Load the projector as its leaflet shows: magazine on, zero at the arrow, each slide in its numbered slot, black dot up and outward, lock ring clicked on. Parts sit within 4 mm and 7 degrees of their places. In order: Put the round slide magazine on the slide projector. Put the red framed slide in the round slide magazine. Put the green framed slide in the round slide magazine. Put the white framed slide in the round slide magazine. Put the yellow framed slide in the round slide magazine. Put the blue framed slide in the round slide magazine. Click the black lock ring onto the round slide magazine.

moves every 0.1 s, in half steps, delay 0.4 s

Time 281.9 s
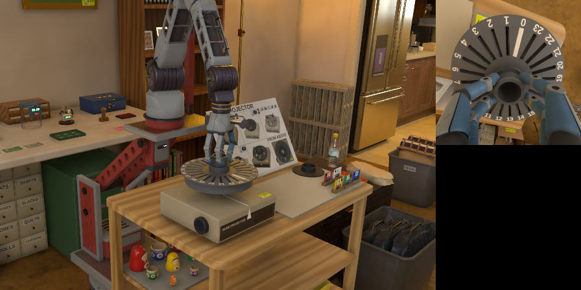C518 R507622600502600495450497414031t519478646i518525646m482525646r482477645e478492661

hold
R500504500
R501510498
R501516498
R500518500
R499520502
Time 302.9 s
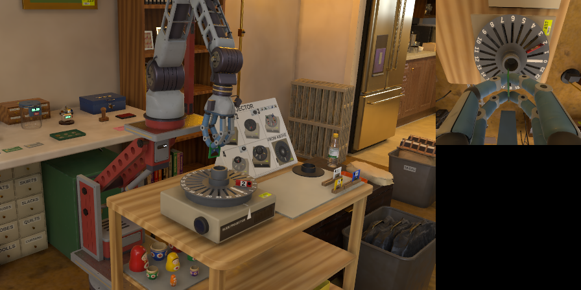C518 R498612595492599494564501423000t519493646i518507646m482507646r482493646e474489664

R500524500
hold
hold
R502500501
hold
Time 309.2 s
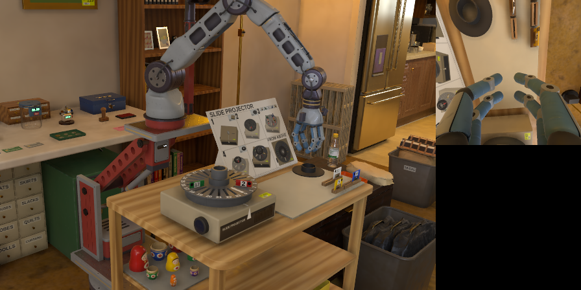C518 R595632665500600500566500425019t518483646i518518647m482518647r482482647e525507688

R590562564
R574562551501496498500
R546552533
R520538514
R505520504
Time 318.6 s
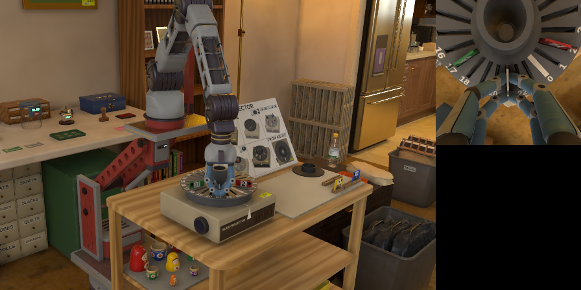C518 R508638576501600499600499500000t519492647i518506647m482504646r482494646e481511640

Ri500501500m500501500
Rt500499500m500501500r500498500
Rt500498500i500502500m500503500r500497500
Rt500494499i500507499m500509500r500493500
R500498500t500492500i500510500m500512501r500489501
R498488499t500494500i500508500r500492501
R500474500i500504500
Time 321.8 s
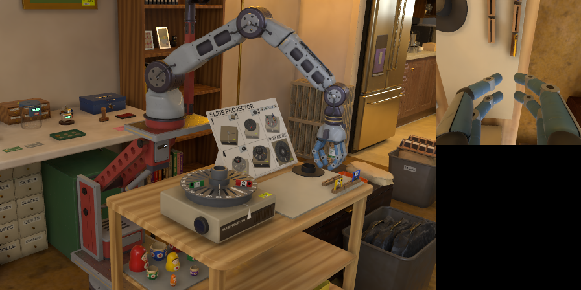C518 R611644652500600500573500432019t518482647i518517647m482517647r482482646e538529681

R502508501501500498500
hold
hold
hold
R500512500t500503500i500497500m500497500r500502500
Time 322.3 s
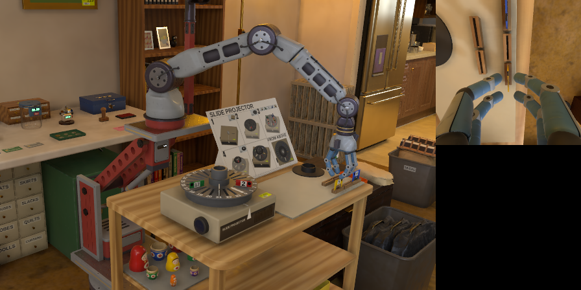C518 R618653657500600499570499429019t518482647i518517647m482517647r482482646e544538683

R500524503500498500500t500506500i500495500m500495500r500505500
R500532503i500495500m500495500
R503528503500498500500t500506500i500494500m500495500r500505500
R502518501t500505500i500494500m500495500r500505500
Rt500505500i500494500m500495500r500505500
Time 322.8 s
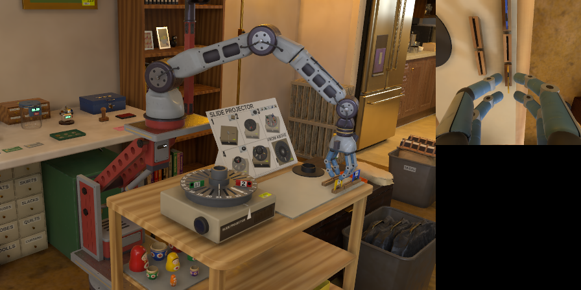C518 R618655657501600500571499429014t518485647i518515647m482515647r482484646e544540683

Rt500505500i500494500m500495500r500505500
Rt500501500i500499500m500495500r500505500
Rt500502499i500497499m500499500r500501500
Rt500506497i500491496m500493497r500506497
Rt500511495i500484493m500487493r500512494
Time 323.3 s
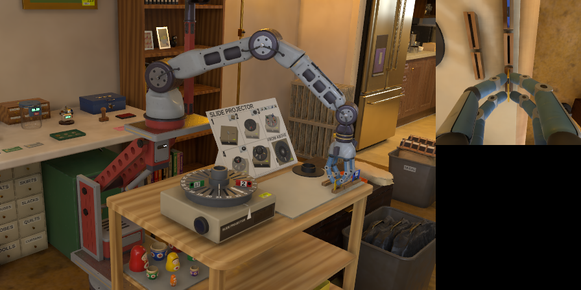C518 R619659658501600500571499430000t518492648i518508648m482508647r482491647e545542683

Rt500513494i500481491m500483491r500517492
R500498500i500482491r500516492
R500486500
R500468500
R495444496
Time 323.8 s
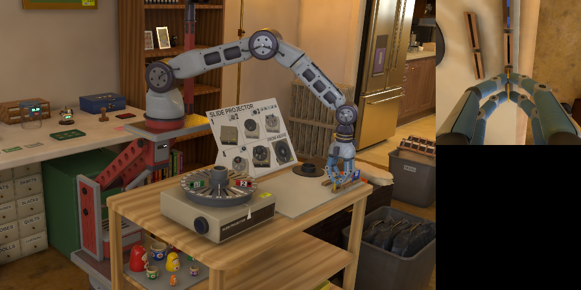C518 R619659658501600500571499430000t518493647i518507647m482507646r482493646e545542683

R485424490
R455414476499504502500
R425420461499506504500
R402432449499510504500
R391444443499510504500
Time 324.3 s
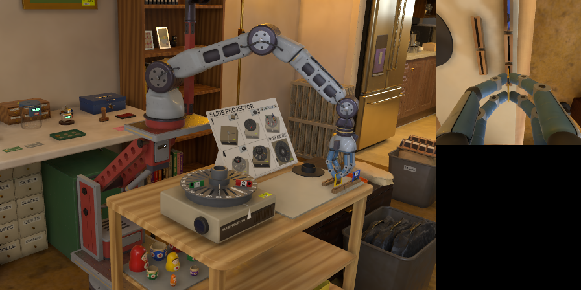C518 R617648657501600499571499430000t518493647i518507647m482507646r482493646e542535683

R385454441496510505500
R384462440496510505500
R381466440498512506500
R379470439498512506500
R381476440498512506500
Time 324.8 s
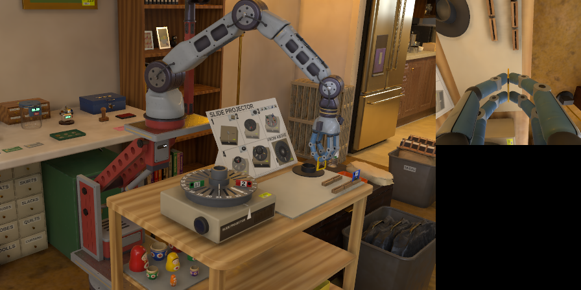C518 R590631643498600497565499424000t518493647i518507647m482507646r482493646e526513679

R381478440496510505500
R379482439496510505500
R378484437496510505500
R379492436496512505500
R381496440496510505500
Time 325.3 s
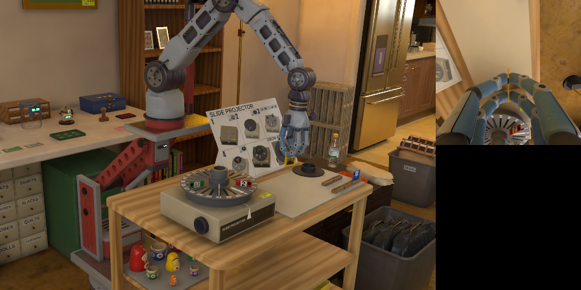C518 R562625629494600496558500418000t518493647i518507647m482507646r482493646e509500673

R396504447499508504500
R417512459
R451522475499502502500
R478526489
R496518499
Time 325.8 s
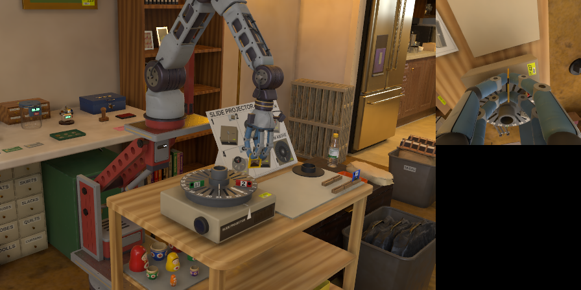C518 R532623613491599494550499414000t518493647i518507647m482507646r482493646e493495667

R500508500
hold
hold
hold
hold
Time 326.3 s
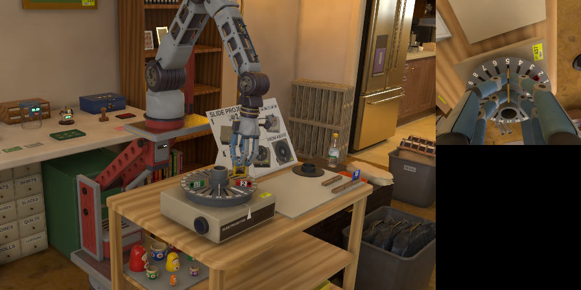C518 R525627610491599493550499413000t518493647i518507647m482507646r482493646e492496664

R500504500500498500500
R502508501
R502512501500498503500
R502512501
R502512501
R503508503
R506508502501500498500
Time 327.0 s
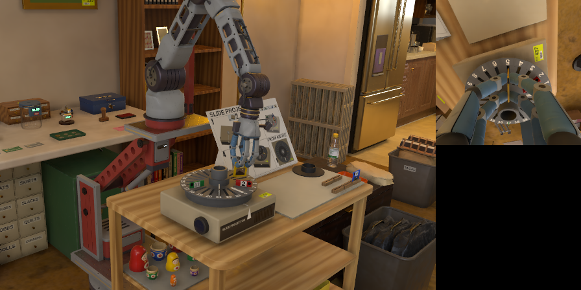C518 R525629610489599493551500414000t518493647i518507647m482507646r482493646e493497663

R503508503501500496500
R498512499502500494500
R496512499502500494500
R497512497504500495500
R497510497502500494500
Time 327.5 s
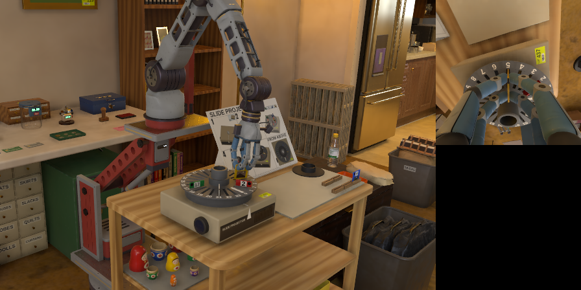C518 R526632610491599494551499414000t518493647i518507647m482507646r482493646e494498662

R498512496502500494500
R498512499502500494500
R498512499504500495500
R498512499504500495500
R498512499
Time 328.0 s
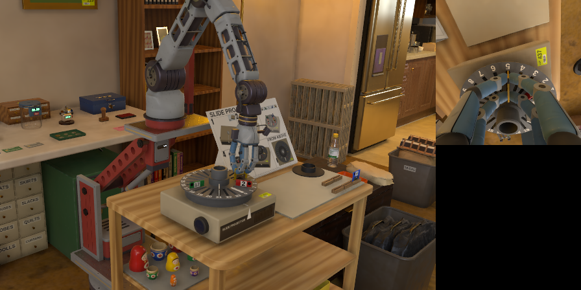C518 R525634610495600496551499414000t518493647i518507647m482507646r482493646e493499660

R498512499501500496500
R498512499501500496500
hold
hold
R500500500m500486493r500514493
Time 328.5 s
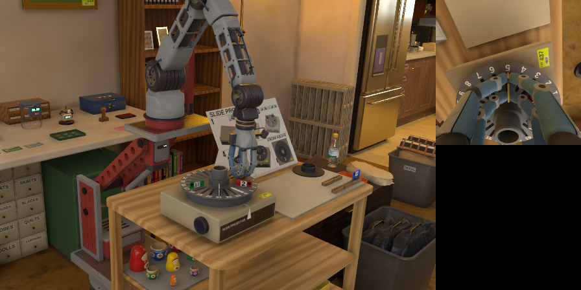C518 R525638609499600498551499414000t518493647i518507647m482507646r482493646e492501657

R500500500t500506497i500491496m500493497r500507497
Rt500499500i500499500m500499500r500501500
R500498500i500501500m500501500r500499500
hold
Rt500500499i500501499m500501499r500499499
Rt500499500i500501500
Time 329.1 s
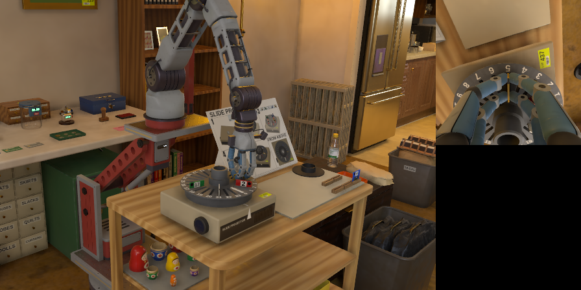C518 R525638609500600499551499414000t518493647i518507647m482507646r482492646e492501657

Rt500494500i500506500m500505500r500495500
R500498500t500491500i500509499m500508500r500491500
R500486500m500508500
R502474501501500498500i500504500r500496501
R512464507
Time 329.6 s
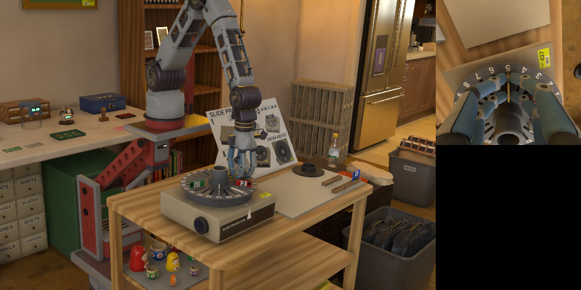C518 R525638609500600499551499414003t518491647i518510647m482509646r482490646e492501657

R527464517
R559472536500498500500
R586484550500496500500
R607492563500494500500
R613498568500492500500
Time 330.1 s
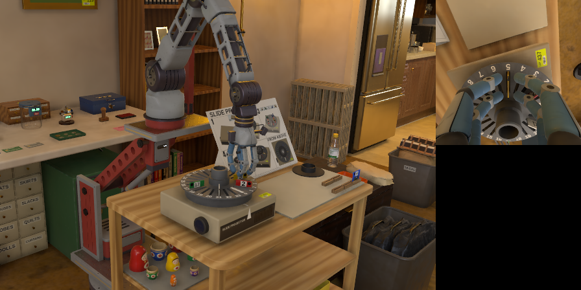C518 R526632610501600499551499414019t518482647i518518647m482517646r482482647e491497661

R616502570500492500500
R616506570500492500500
R617508569500492500500
R617510569501492498500
R614510569501494498500
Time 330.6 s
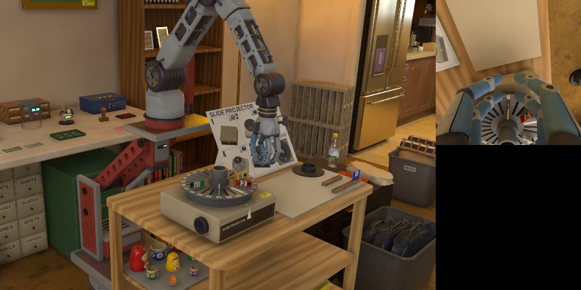C518 R553629627500600499555499417019t518482647i518518647m482517646r482483647e504499670

R614512569501494498500
R616516567501492498500
R616518567501492498500
R614520569500492500500
R616522570500492500500
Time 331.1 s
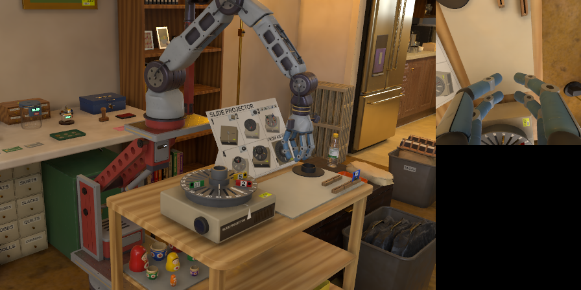C518 R580631643500600499560499420019t518482647i518518647m482517646r482483647e521507679

R614526569500492497500
R614528566500494497500
R611534566501494498500
R610542565501492498500
R595550558
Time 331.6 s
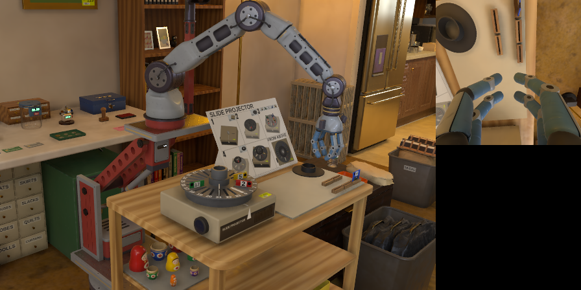C518 R613637663500600500566500425019t518482647i518518647m482517646r482483647e538524687

R578554547498496499500
R548548527
R523538514
R506518502
R502508501
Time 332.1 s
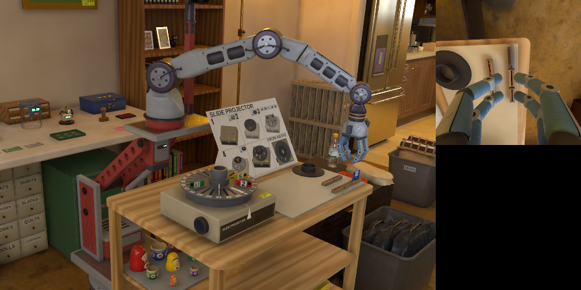C518 R637646677500600500570500428019t518482647i518518647m482517646r482483647e552552695

hold
hold
hold
R500512500t500504500i500496500m500498501r500504500
R500524500501498498500t500505500i500494500m500496501r500506500
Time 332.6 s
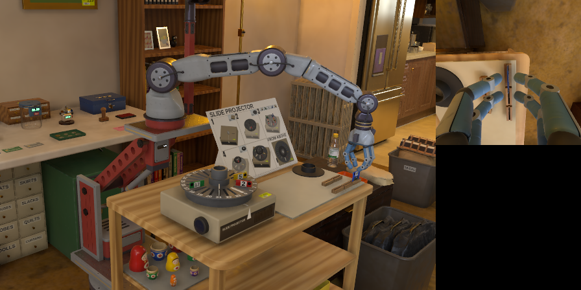C518 R641653680500600499570500429019t518482647i518518647m482517646r482483647e554558696

R502530501t500505500i500494500r500506500
R502526501t500505500i500494500m500494500r500506500
R500518503t500505500i500494500m500494500r500506500
R500508500t500505500i500494500m500494500r500506500
Rt500505500i500494500m500494500r500505500
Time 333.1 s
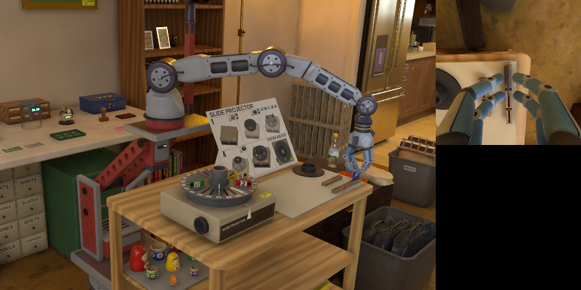C518 R641656680501600500571499429010t518487647i518513647m482515647r482487647e554560696

Rt500502499i500496498m500496498r500504498
Rt500506497i500490495m500491496r500510495
Rt500510494i500484491m500485492r500516491
Rt500511494i500482491m500484492r500518491
Ri500483491r500517491
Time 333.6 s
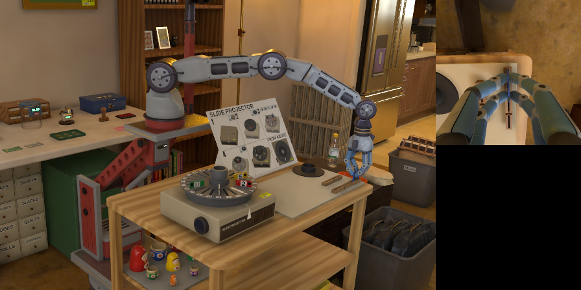C518 R642659680501600500571499429000t518492647i518508648m482509648r482492648e554562696

R500496500
R500484500
R500468500
R494446498
R481430492500502500500
R450422476502516501500
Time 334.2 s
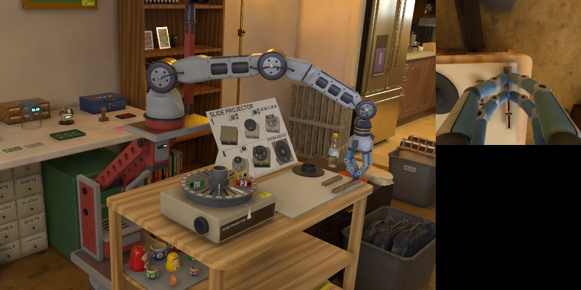C518 R641658680501600500571499429000t518493646i518507647m482507646r482494646e554561696

R417430462502534501500
R392442452502548501500
R383452450503554503500
R377460445503558503500
R375466443503560503500
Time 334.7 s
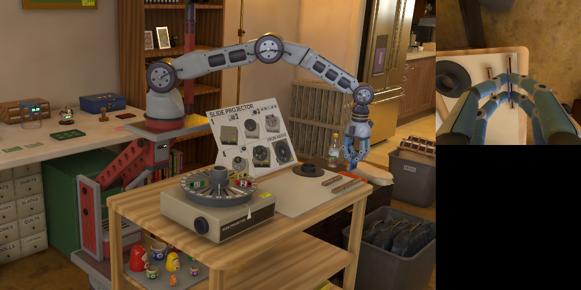C518 R629640675501600500559500419000t518493646i518507646m482508646r482494646e548540694

R374470445503560505500
R374474445503558505500
R373476444503558505500
R373478444502560504500
R374482442503560505500
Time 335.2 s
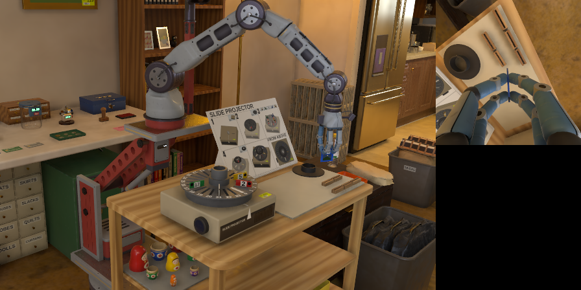C518 R598631660500600503510503401000t518493646i518507646m482508646r482494646e529513686

R374482445503558505500
R374484442502558507500
R373486444502558507500
R373488444502558507500
R373490444502558507500
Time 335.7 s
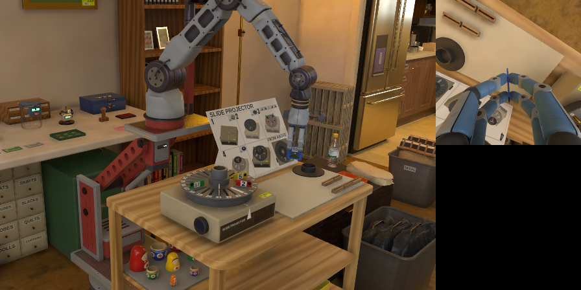C518 R565626646500600506459506409000t518493646i518507646m482508646r482494646e510499679

R373492444501558508500
R374494442501558508500
R373498444501558508500
R375502443502556507500
R390508450502540507500
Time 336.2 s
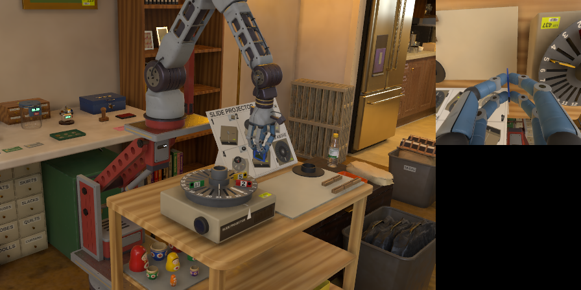C518 R535623632499600509422504438000t518493646i518506646m482508646r482494646e492491672

R410512459502520504500
R445520475500506503500
R473526488
R494520498499500502500
hold
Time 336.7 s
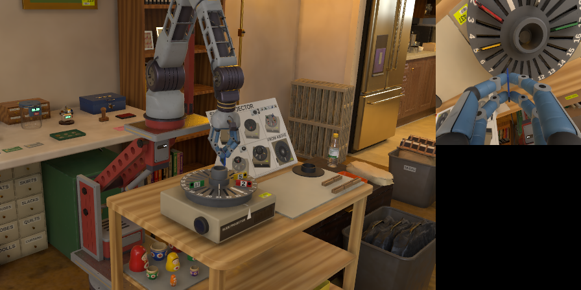C518 R504625619498599512403501474000t518493646i518506646m482508646r482494646e478490665

hold
hold
hold
R501502498499502502500
R501506498499506504500
R501510498501508506500
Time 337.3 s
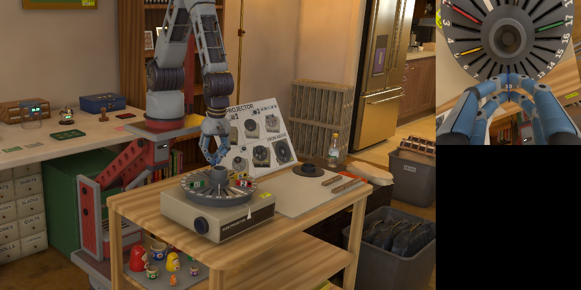C518 R502628618498599511403501474000t518493646i518506646m482508646r482494646e478491662

R500512497
R500512497499502502500
R501510496
R504508495
R501508498498500499500
R499510502496500499500
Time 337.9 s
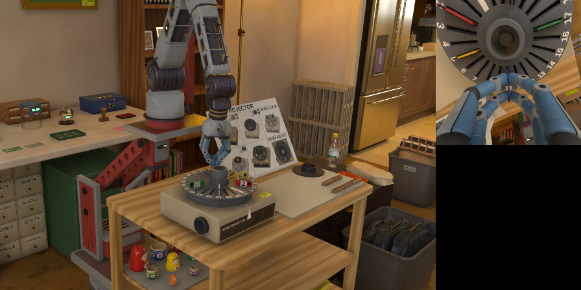C518 R502630617495599511402498478000t518493646i518506646m482508646r482494646e479493660

R497512503493500499500
R499512504493500499500
R499512504494500498500
R500512503494500498500
R500512503
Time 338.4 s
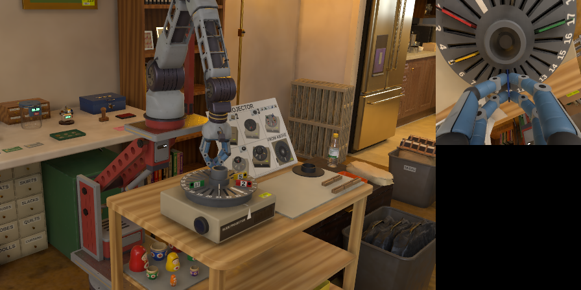C518 R503632617496600509402497479000t518493646i518506646m482508646r482494646e480494660

R500510503496500499500
R499512502496500499500
R500512503494500498500
R499512504496500499500
R499510504496500499500
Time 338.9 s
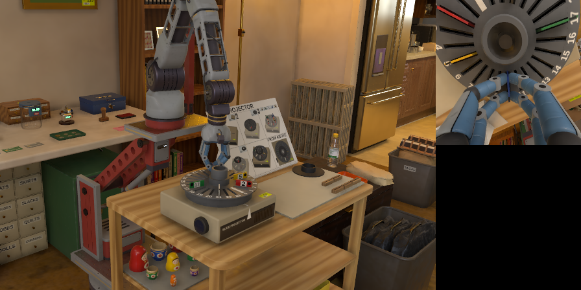C518 R502635617497600504402498479000t518493646i518506646m482508646r482494646e481494660

R500508500
R500504500
hold
hold
Rt500506498i500490496m500490496r500510496
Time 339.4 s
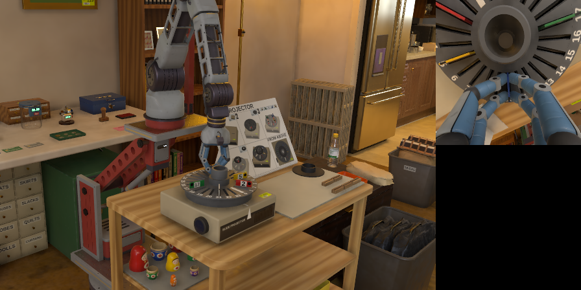C518 R502638618498600500402498479000t518493646i518506646m482508646r482494646e481494659

R500498500t500501499i500498499m500498499r500502499
Rt500499500i500501500m500501500r500499500
hold
Rt500499500i500501500m500501500
Rr500499500
Rt500496499i500504499m500504499r500496499
R500498500t500492500i500508500m500508500r500491500
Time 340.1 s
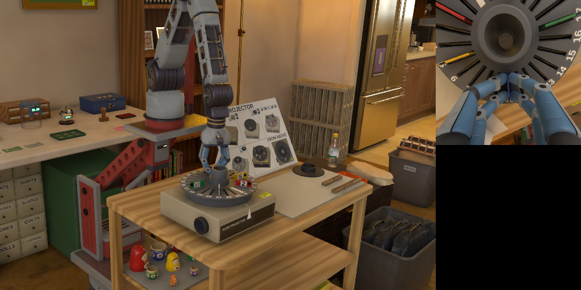C518 R502638618498600500402498479001t518491646i518508647m482509647r482492647e481494659

R500484500t500489500i500511500m500510500r500488500
R502468501t500488500i500512500m500511500r500487500
R513462513t500488500i500512500m500511500r500488500
R533466530t500489500i500512500m500512500r500488500
R561476555500498500500t500489500i500512500m500512500r500488500
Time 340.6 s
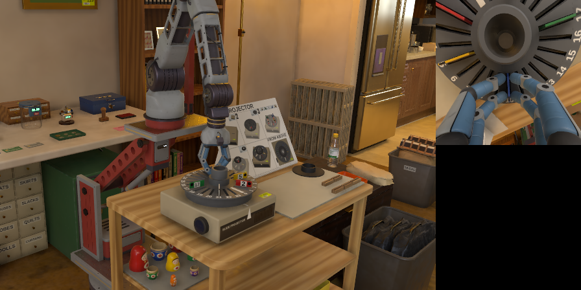C518 R502638618498600500402498479012t518485646i518513647m482514646r482487646e481494660

R585486576t500489500i500512500m500512500r500488500
R602498590500498500500t500490501i500512500m500511500r500489500
R607504597m500508500
R608508598501498498500t500497500
R607510597500498497500
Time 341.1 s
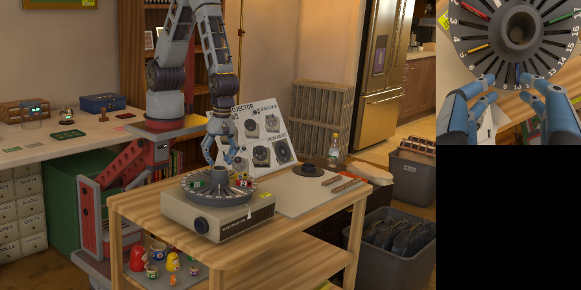C518 R514630628498600499402498478052t518465646i518533647m482533647r482467647e484489670

R607512597500498497500
R608516598501498498500
R608520598501498498500
R607522597501498498500
R607522597503498497500
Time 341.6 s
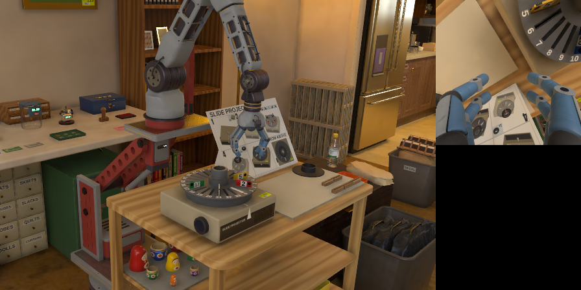C518 R538631651498600499403498477066t518459646i518541647m482541647r482460647e500490683

R607526597503498497500
R605530595501498498500
R604536594501498498500
R605542593500498497500
R601548592500498497500
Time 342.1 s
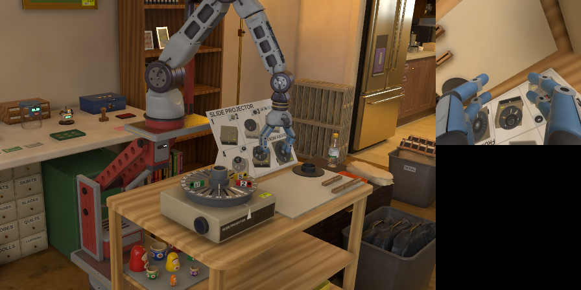C518 R566636676499600500403499475066t518459646i518541647m482541647r482460647e517498695

R588558581
R571564564501498498500
R545560540
R522544518
R506524502
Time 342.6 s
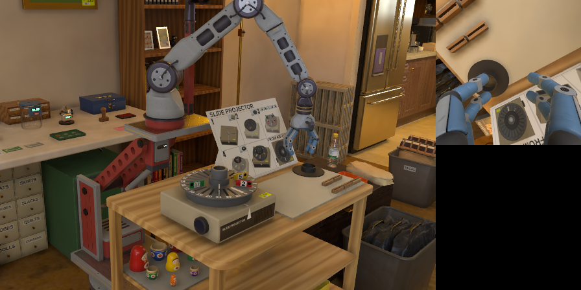C518 R592647700499600499404499473066t518459646i518541647m482541647r482460647e535513708

hold
hold
hold
hold
R501516498t500504500i500497500m500496500r500504500
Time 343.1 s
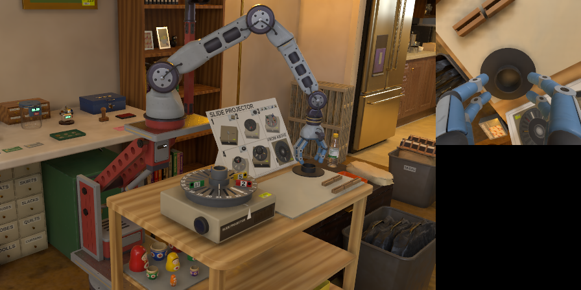C518 R600658708500600500404500472066t518459646i518541647m482541647r482460647e541522711

R500532497501500498500t500505500i500495500m500495500r500505500
R500542497t500505500m500495500r500505500
R498538499t500505500i500495500m500495500r500505500
R500526500t500505500i500495500m500495500r500505500
Rt500505500i500495500m500495500r500505500
Rt500505500i500495500m500495500r500505500
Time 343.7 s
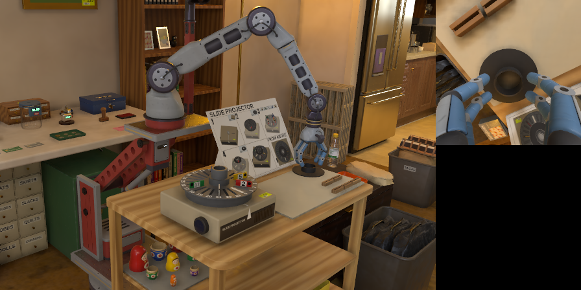C518 R600663707500600500404500472058t518463646i518537647m482537647r482464647e543526710

Rt500505500i500495500m500495500r500505500
Rt500499500i500495500m500499500r500501500
Rt500499500i500495500
Rt500506499i500493499m500492499r500507499
Rt500512497i500485496m500484496r500516496
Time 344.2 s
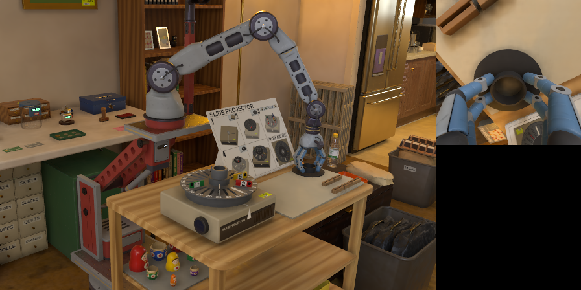C518 R600666707501600500404501472047t518469647i518532647m482532647r482468647e545528710

R502498501t500516496i500479494m500478494r500523494
R500486500i500479494
R498468496
R485440480m500479494r500520494
R468420463
R449412439
R432420423
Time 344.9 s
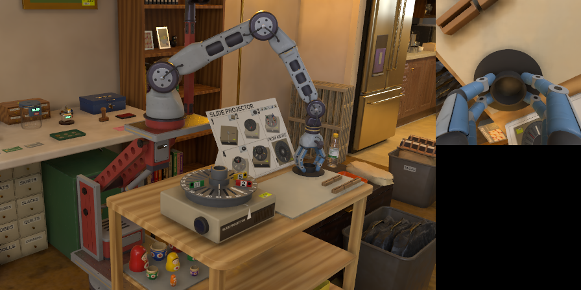C518 R600665707501600500404501472042t519471646i518529646m482530647r482471646e543526710

R422430409
R417438405
R416448401
R413452402
R411458400
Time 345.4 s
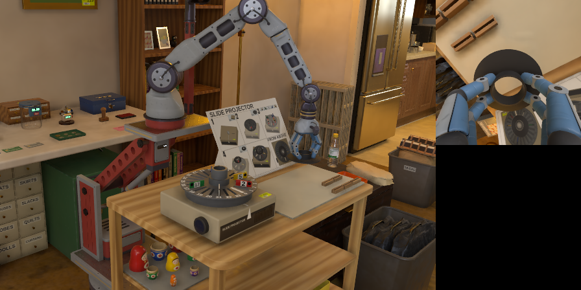C518 R588645693501600500404501472042t519471646i518529646m482529647r482471646e528507701

R411462397
R411466397
R411468397
R411470397
R409472396
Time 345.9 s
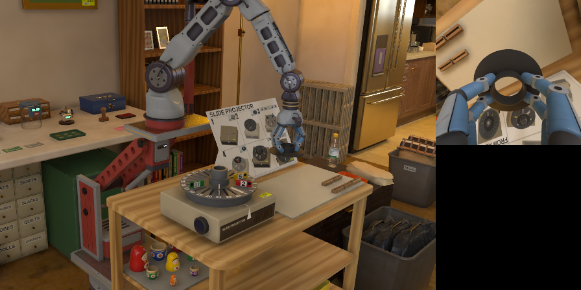C518 R564632665501600500404501472042t519471646i518529646m482529647r482471646e511495689

R409474396
R411476395
R411480395
R411482395
R408486395
